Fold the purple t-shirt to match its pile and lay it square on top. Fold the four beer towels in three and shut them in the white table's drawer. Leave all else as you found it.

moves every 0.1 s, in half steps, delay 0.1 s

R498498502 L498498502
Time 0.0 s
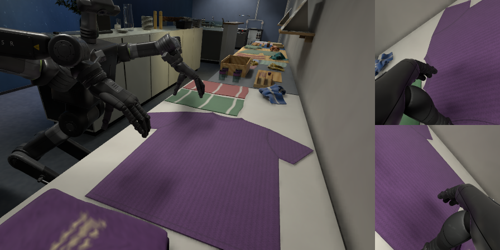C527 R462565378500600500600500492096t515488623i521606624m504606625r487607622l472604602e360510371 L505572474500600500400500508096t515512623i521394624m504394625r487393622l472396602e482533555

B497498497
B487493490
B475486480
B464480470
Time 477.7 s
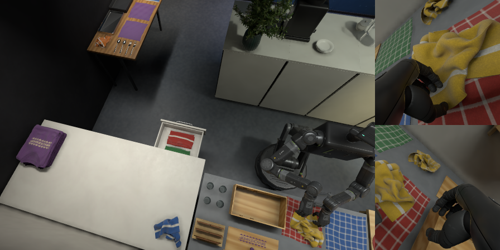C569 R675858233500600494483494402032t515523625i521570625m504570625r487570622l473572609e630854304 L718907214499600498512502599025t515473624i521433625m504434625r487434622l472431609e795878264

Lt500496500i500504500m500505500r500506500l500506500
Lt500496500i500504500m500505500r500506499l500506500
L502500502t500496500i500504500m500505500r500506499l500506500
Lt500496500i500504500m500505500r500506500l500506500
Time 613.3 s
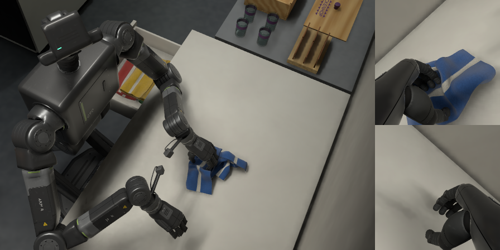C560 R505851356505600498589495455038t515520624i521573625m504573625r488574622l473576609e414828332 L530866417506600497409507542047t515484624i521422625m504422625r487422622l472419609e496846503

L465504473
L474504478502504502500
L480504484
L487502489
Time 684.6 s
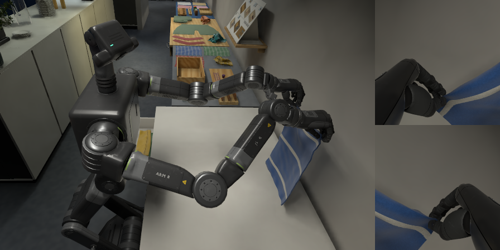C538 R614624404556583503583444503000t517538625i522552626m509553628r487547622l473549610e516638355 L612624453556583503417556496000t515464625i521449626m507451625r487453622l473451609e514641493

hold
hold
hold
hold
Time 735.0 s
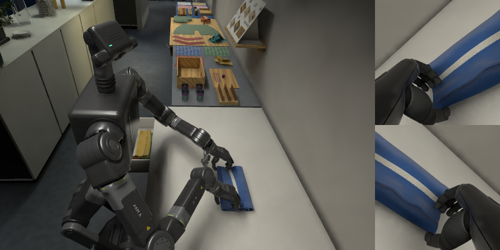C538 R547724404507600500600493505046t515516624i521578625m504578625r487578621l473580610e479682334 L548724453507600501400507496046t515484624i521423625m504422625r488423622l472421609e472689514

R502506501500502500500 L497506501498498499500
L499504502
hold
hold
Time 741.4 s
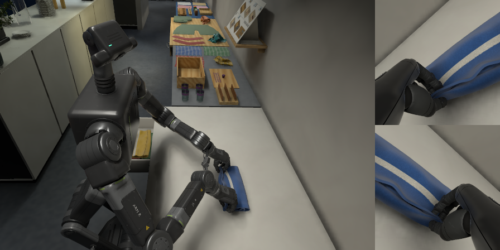C538 R548728404508600500600492504004t516539624i521558625m504558625r487552622l473554609e478684335 L549728453508600500400508495005t516465625i522446627m504444625r487452622l473451609e471690513

Rm501490496
R497506501r500499500 L499504502
Rt502532483l500499500
Rt502533483 L499506502
Ri496481492
hold
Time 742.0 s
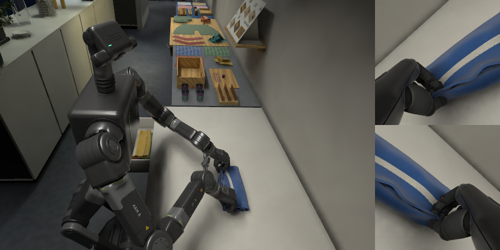C538 R548728404508600500600492504002t518540624i524557625m504556625r487551622l473553609e478684335 L549728453508600500400508495004t516464625i522446627m503444625r487452622l473451609e471690513

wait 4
Rm500490496
hold
L499504502
Rr500499500
Rl500499500 L499506502
hold
hold
R499500502 L499500502
R499492502 L499494502
R499484502m500490495 L499486502502502501500
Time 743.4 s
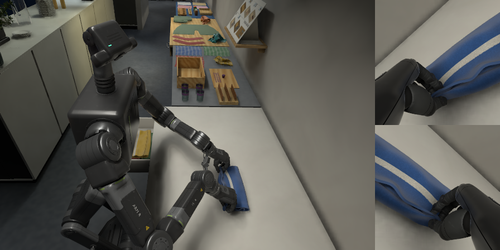C538 R548728404507600500600493504001t518540624i524557625m504555625r487550622l472552609e478684335 L549727453508600500400508495004t516464625i522446627m503444625r487452622l473451609e471690514

R502476501500498500500 L502476501503502499500
R504466502501498498500 L502468501
R506460501502498496500 L502462501500500496500
R506458501500500496500 L502458501500500496500
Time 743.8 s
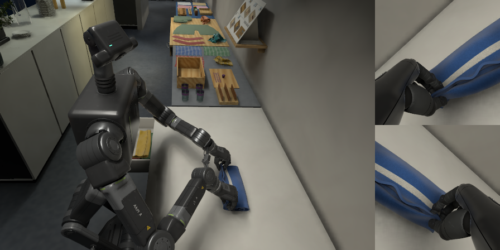C538 R549722404508600501600492504001t518540624i524557626m503554625r487550622l472552609e479683335 L549723453508600501400508496004t516464625i523446627m503445625r487452622l473451609e472689514

R508458501500500496500 L504458500500500496500
R510460502500500496500 L507460499502500496500
R513460501500498496500 L507462499502502496500
R511466500500500496500 L506466501501502494500
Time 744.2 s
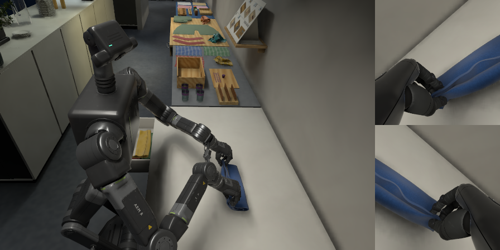C538 R551714404511599501599489505001t518540624i524557626m503554625r487550622l472552609e481681335 L550714453511599501401511496004t516464625i523446627m503444625r487452622l473451609e474688514

R510472502500500496500 L506470501
R507478503 L504478502500500496500
R506484501499500497500 L503484499
R503490499501500498500 L500492500
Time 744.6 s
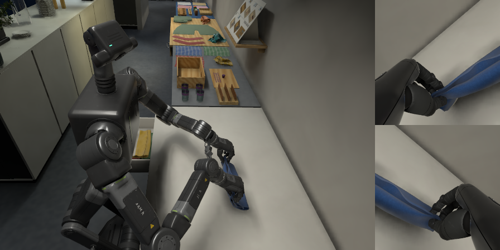C538 R553709405514599501599486505001t518540624i524557626m503554625r487550622l472552609e483680335 L552709453515599501401515496004t516464625i523446627m503444625r487452622l473451609e476687514

Re502494495
hold
hold
L499498502
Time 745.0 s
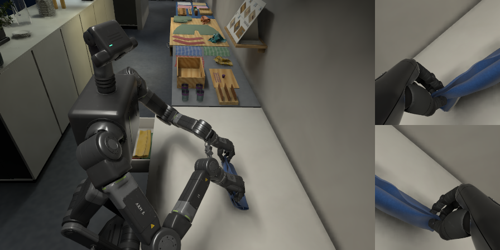C538 R554708404514599501599486505001t518540624i524557626m503554625r487550622l472552609e484679334 L552709453515599501401515496004t516464625i523446627m503444625r487452622l473451609e476687514

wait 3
R497498501
hold
L497498501
hold
hold
R497490501 L497490501
R497482501499500497500 L497480501499498497500e506494505
R497470501500500496500 L497470503500498496500
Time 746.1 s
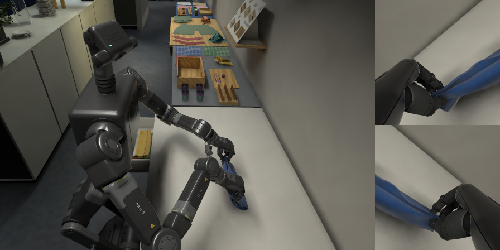C538 R553707405515599501599485505001t518540624i524557626m503554625r487550622l472552609e484679334 L552708453515599501401515496004t516464625i523446627m503444625r487452622l473451609e476687514

R497462503500500496500 L494462504500500496500
R493454506500500496500 L489454504500500496500
R490450507501500494500 L486450507501500494500
R481450507501500494500 L481450509501500494500
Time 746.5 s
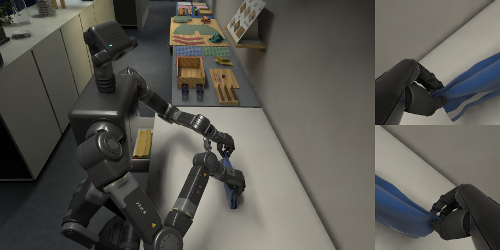C538 R553700405518598501598482505000t518540624i524558626m503554625r487550622l472552609e486678335 L551700454518598501402518495004t516464625i523446627m503444626r487452622l473451609e478685515

R474452508498500495500 L474452508500500496500
R470460508500500496500 L470460508500500496500
R470468508 L470468508
R474478508e506494501 L475476506
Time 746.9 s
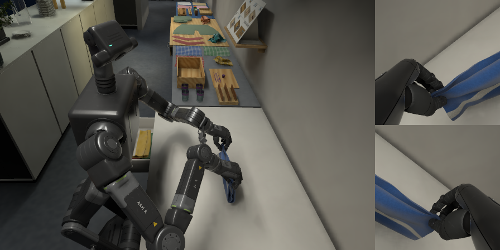C538 R548691407522598501597478504000t518541624i524558626m503554625r487550622l472552609e487677335 L546691456522598501403522495004t516464625i523446627m503444626r487452622l473451609e478684517

R480484506498500499500 L480482504
R488492501
L496498500500500500500
L498498499
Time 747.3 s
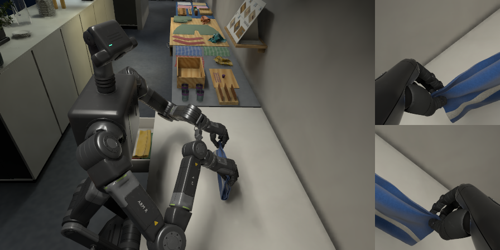C538 R545688408522597500597478504000t518541624i524558626m503554625r487550622l472552609e488676336 L543688457522598501403522495004t516464625i523446627m503444626r487452622l473451609e477684518

hold
hold
hold
hold
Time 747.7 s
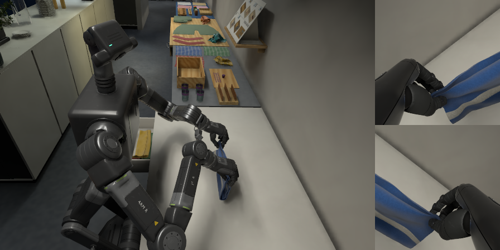C538 R545688408522597500597478504000t518541624i524558626m503554625r487550622l472552609e488676336 L543688456522597501403522495004t516464625i523446627m503444626r487452622l473451609e477684518

L498498499
hold
hold
hold
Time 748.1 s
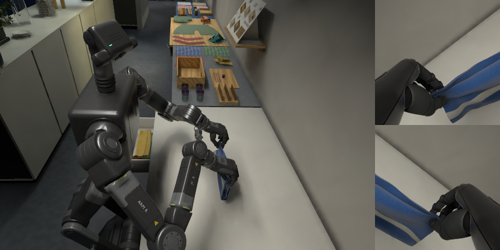C538 R545688408522597500597478504000t518541624i524558626m503554625r487550622l472552609e488676336 L543688456522597501403522495004t516464625i523446627m503444626r487452622l473451609e477684518

B499500500
B493500500
R497496501 B485501500
R493494501501500498500 B476501500
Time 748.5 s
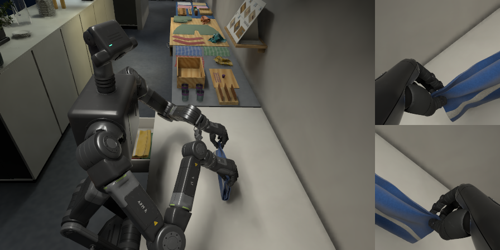C538 R544689408522598500598478504000t518541624i524558626m503554625r487550622l472552609e487676336 L542689456522598501403522495004t516464625i523446627m503444626r487452622l473451609e476684518

L491496500499500497500 B467502500
B459502499
B452502499
R498498499 B447503500
